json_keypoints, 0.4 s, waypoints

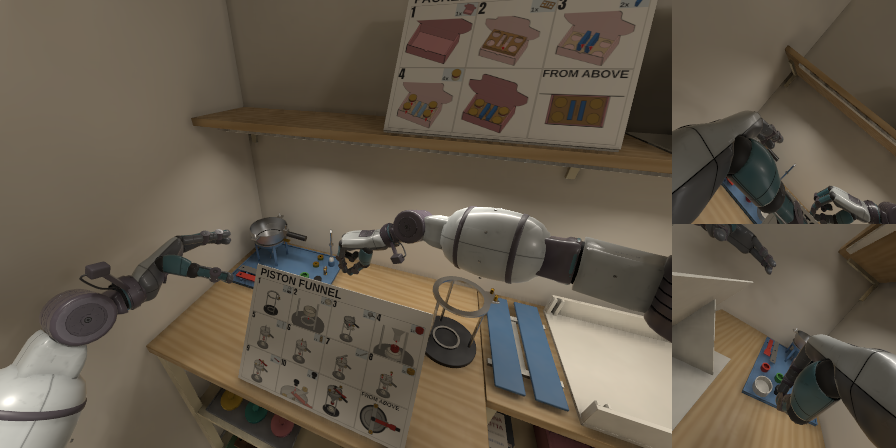R 744 35 166, 8 22 -97, 36 90 24, 0, tips 22 50 150, 26 65 152, 8 53 89. L 589 315 318, 45 -86 -24, -89 -44 -10, 119, tips 21 14 152, 30 -130 154, 6 -130 154. Base. Camera 139 9 696, 85 9 -52, 10 -99 0
{"right": {"points": [734.0, 8.9, 282.6, 740.6, 26.3, 163.6, 747.8, 44.4, 168.3], "thumb": [22.4, 49.7, 150.2], "index": [25.5, 65.4, 151.7], "middle": [8.3, 53.2, 89.2]}, "left": {"points": [534.6, 417.8, 347.2, 526.8, 284.1, 311.2, 650.8, 345.5, 324.8], "thumb": [21.4, 13.5, 151.9], "index": [29.9, -129.6, 153.6], "middle": [5.8, -130.1, 154.5]}, "base": [0.0, 0.0, 0.000]}

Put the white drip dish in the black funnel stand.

{"right": {"points": [765.6, 113.9, 185.4, 763.4, 112.9, 64.8, 775.9, 134.8, 67.0], "thumb": [21.3, 39.9, 153.7], "index": [23.2, 76.8, 155.1], "middle": [8.3, 54.3, 92.8]}, "left": {"points": [534.5, 417.9, 347.0, 526.7, 284.2, 311.0, 650.6, 345.6, 324.7], "thumb": [21.3, 13.5, 151.9]}, "base": [-0.1, -0.2, 0.000]}
